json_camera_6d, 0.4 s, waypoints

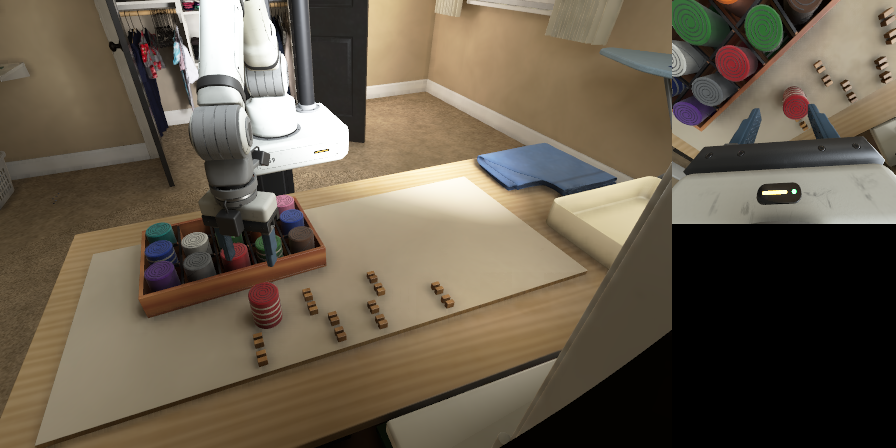R -149 54 626, 3 80 60, 97 11 -20, 68. Base. Camera 559, -2 -80 -59
{"arm": {"position": [-0.149, 0.054, 0.626], "rotation": [0.225, -0.593, 0.773, 0.974, 0.113, -0.197], "gripper": 0.068}, "base": [0.000, 0.000, 0.000]}

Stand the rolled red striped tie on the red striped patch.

{"arm": {"position": [-0.132, 0.104, 0.628], "rotation": [0.225, -0.589, 0.777, 0.974, 0.109, -0.199], "gripper": 0.068}, "base": [0.000, 0.000, 0.000]}
